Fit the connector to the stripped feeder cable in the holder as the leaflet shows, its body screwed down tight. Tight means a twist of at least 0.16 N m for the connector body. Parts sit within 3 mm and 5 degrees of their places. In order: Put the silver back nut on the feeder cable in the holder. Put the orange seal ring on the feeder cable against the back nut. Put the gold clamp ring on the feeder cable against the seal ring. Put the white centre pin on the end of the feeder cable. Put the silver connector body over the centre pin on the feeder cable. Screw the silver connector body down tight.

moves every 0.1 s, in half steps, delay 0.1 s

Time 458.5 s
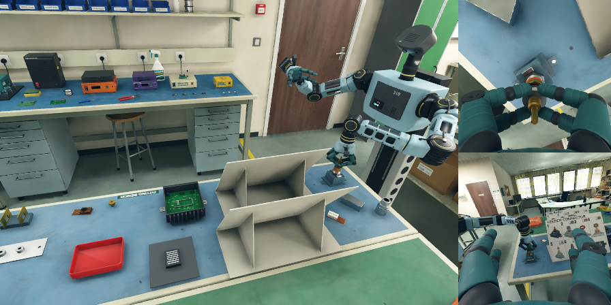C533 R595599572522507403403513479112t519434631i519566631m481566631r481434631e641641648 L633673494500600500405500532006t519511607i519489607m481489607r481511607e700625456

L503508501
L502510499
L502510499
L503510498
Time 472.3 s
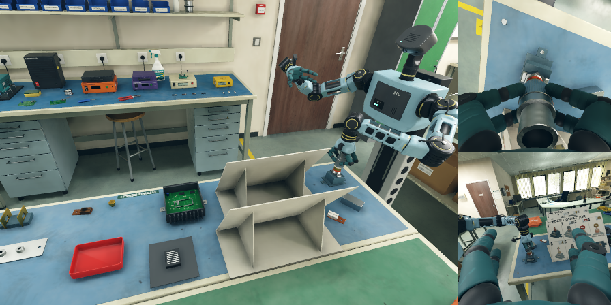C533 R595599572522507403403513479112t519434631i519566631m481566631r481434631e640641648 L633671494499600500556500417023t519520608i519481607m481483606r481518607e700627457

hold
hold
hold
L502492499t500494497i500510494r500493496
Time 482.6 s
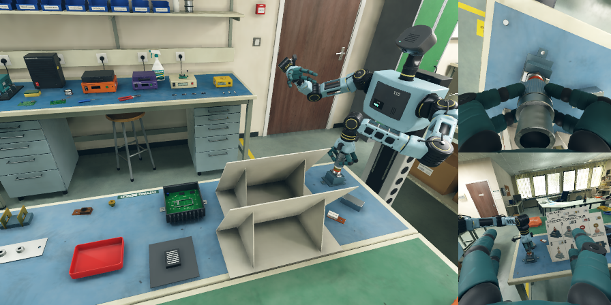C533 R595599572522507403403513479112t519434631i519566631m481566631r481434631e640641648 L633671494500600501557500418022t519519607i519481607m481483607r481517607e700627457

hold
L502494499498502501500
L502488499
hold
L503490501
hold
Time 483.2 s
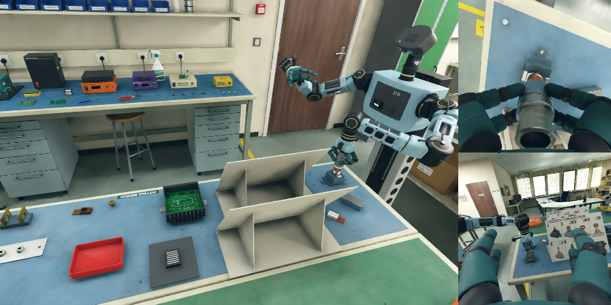C533 R595599572522507403403513479112t519434631i519566631m481566631r481434631e641641648 L633670494500600500556500417022t519519607i519481607m481483607r481517607e699627457

hold
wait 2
L502498496
L503498494
hold
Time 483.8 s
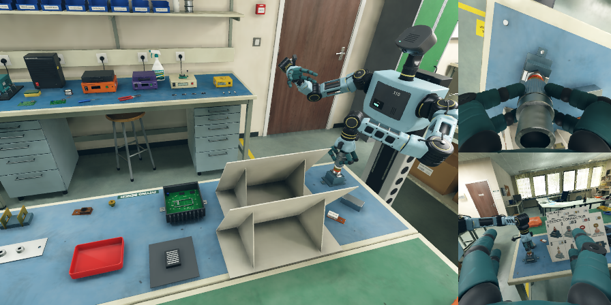C533 R595599572522507403403513479112t519434631i519566631m481566631r481434631e641641648 L633670494500600500556500417022t519519607i519481607m481483607r481517607e700627457

hold
L503500498
L504504500
L503506501
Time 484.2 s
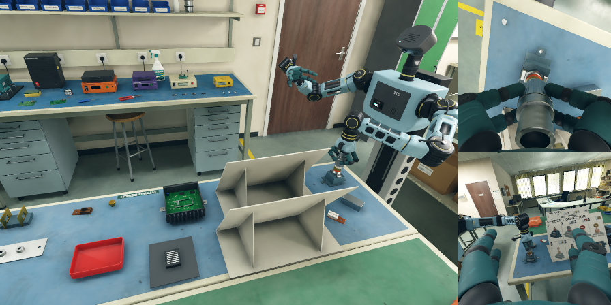C533 R595599572522507403403513479112t519434631i519566631m481566631r481434631e641641648 L633670493500600500556500417022t519519607i519481607m481483607r481517607e700627457

L503506501
L503508501
L503510501
L502514499t500495497i500510494r500494496
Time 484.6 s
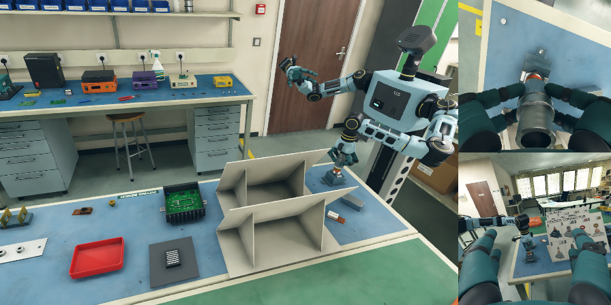C533 R595599572522507403403513479112t519434631i519566631m481566631r481434631e641641648 L633671493500600500556500417022t519520607i519481607m481483606r481517607e700627457

L502498499
hold
hold
hold
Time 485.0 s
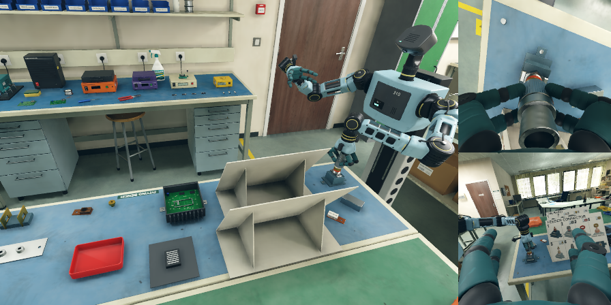C533 R595599572522507403403513479112t519434631i519566631m481566631r481434631e640641648 L633671493500600500556500417023t519520608i519481607m481484606r481517607e700627457

hold
hold
hold
L503492501t500493496i500510494r500492495
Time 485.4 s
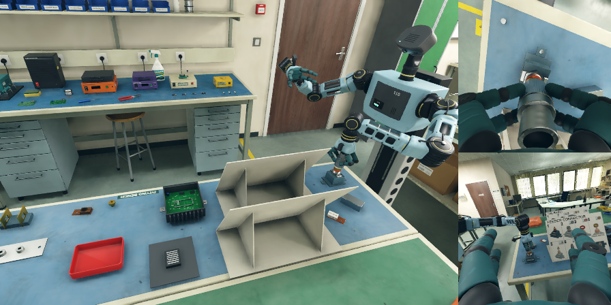C533 R595599572522507403403513479112t519434631i519566631m481566631r481434631e641641648 L633671493500600500556500417023t519520608i519481607m481484606r481517607e700627457

L503486501
L503486501
hold
hold
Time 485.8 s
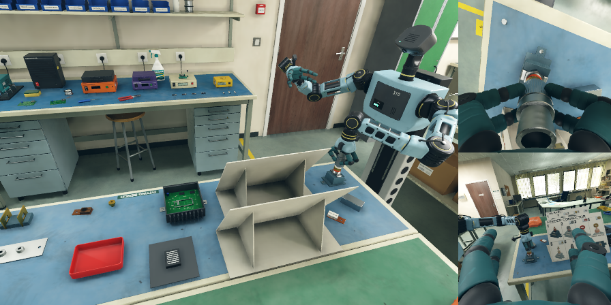C533 R595599572522507403403513479112t519434631i519566631m481566631r481434631e641641648 L633670493500600500556500417022t519520607i519481607m481483607r481517607e700627457

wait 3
L501498502
L500498504
hold
L501500502
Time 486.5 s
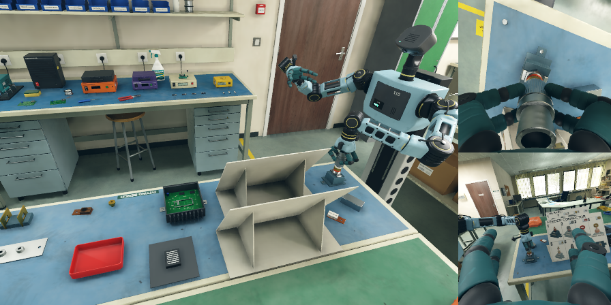C533 R595599572522507403403513479112t519434631i519566631m481566631r481434631e641641648 L633670494500600500556500417022t519520607i519481607m481483607r481517607e700627457

L503502501
L503504501
L503504501
L503506501
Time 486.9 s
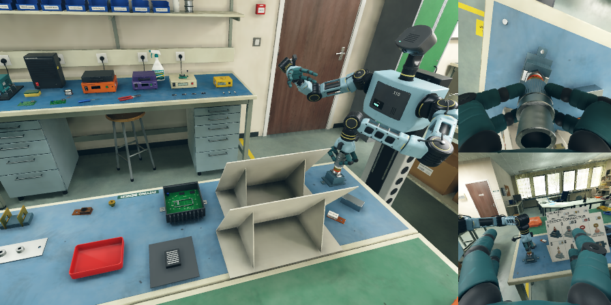C533 R595599572522507403403513479112t519434631i519566631m481566631r481434631e641641648 L633671494500600500556500417022t519520607i519481607m481483607r481517607e699627457

L503508501
L503512501
L502514499
L502498499
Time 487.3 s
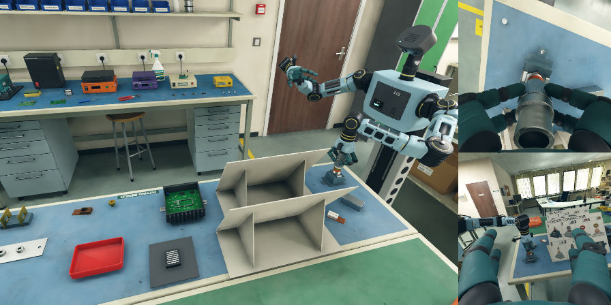C533 R595599572522507403403513479112t519434631i519566631m481566631r481434631e641641648 L633671494500600500556500417022t519519607i519481608m481483607r481517606e699627457

Lt500495497r500494497
hold
hold
hold
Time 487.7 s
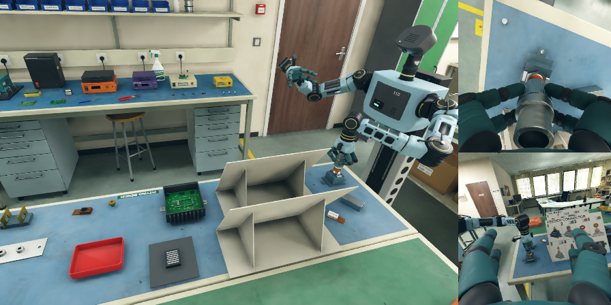C533 R595599572522507403403513479112t519434631i519566631m481566631r481434631e640641648 L633671494500600500556500417023t519519607i519481608m481483607r481517606e699627457

hold
L503488501
L503482501
L503482501
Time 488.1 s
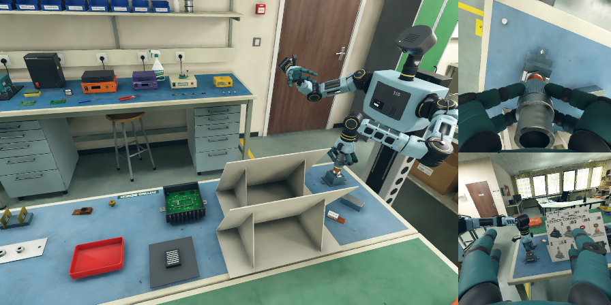C533 R595599572522507403403513479112t519434631i519566631m481566631r481434631e641641648 L633671494500600500556500417022t519519607i519481608m481483607r481517606e699627457

hold
hold
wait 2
L504498500
L508498498
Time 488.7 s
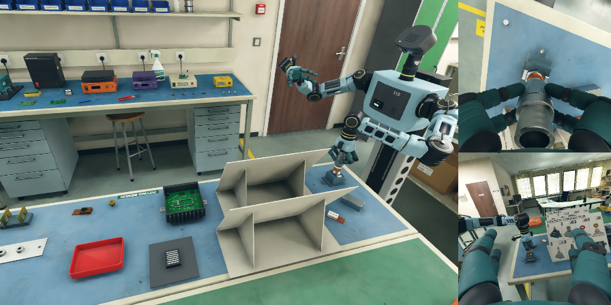C533 R595599572522507403403513479112t519434631i519566631m481566631r481434631e641641648 L633669494500600500556500417022t519519607i519481608m481483607r481517606e699627457

hold
hold
L503500498
L503502498
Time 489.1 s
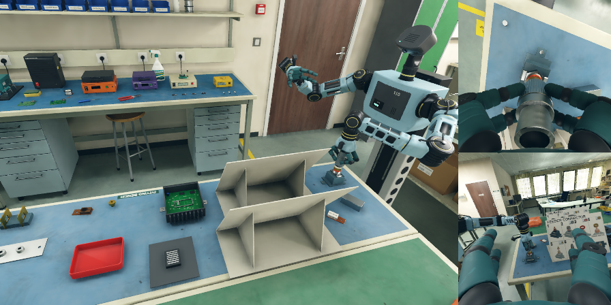C533 R595599572522507403403513479112t519434631i519566631m481566631r481434631e641641648 L633670494500600500556500417022t519519607i519481608m481483607r481517606e700627457

L504504500
L503506501
L503506501
L503508501
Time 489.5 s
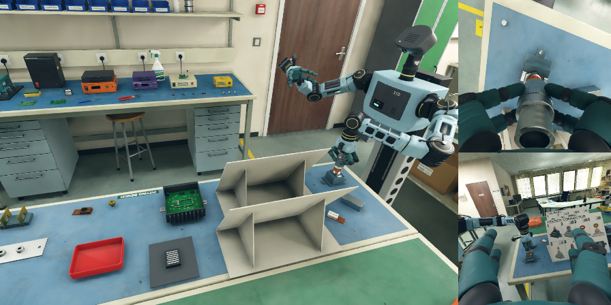C533 R595599572522507403403513479112t519434631i519566631m481566631r481434631e641641648 L634671493500600500556500417022t519519607i519481608m481483607r481517606e700627457

L503510501
L502512499
L502516499
L502496499
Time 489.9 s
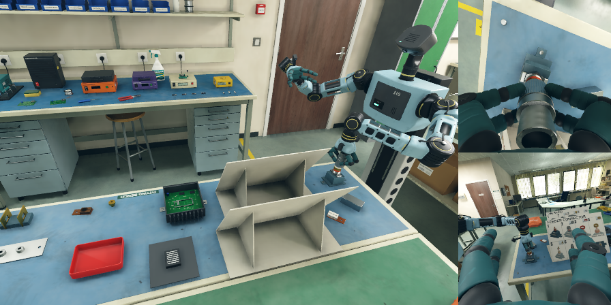C533 R595599572522507403403513479112t519434631i519566631m481566631r481434631e641641648 L634671494499600500556500417022t519520607i519481607m481484606r481517606e700627457

L502496499
hold
hold
hold
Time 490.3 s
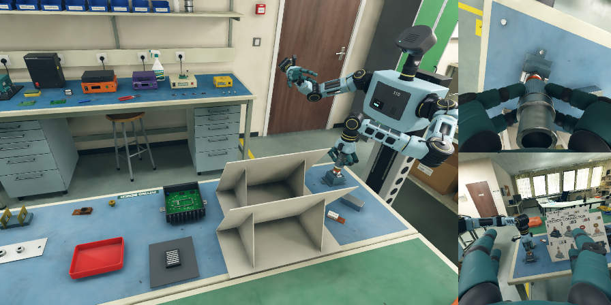C533 R595599572522507403403513479112t519434631i519566631m481566631r481434631e640641648 L633671493500600500556500417022t519520607i519481607m481484606r481517606e700627457

hold
L503492501t500493497i500511493m500506497r500492496
L503486501
hold
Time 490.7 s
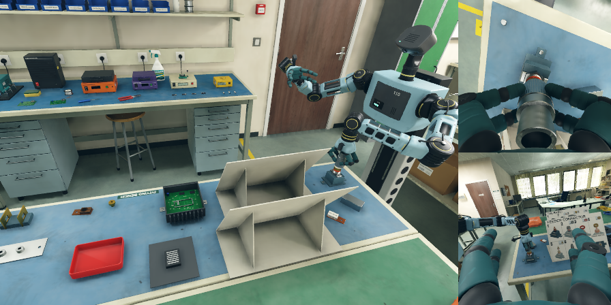C533 R595599572522507403403513479112t519434631i519566631m481566631r481434631e641641648 L634671494500600500556500417022t519520607i519481607m481484606r481517607e700627457

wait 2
Lt500495497i500510494m501505497r501493496
L502496499
hold
Li501509494m501505498r501494496
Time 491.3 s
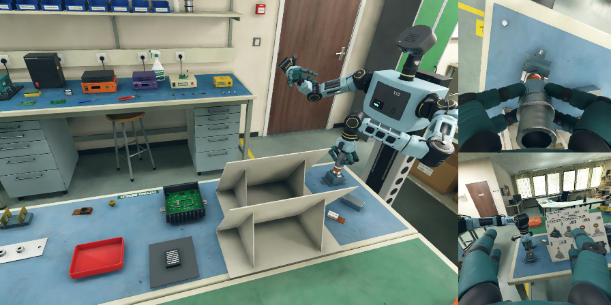C533 R595599572522507403403513479112t519434631i519566631m481566631r481434631e641641648 L633670493500600500556500417022t519520608i519481607m481483607r481517607e700627457

L501498502
L499498505
hold
L500500504
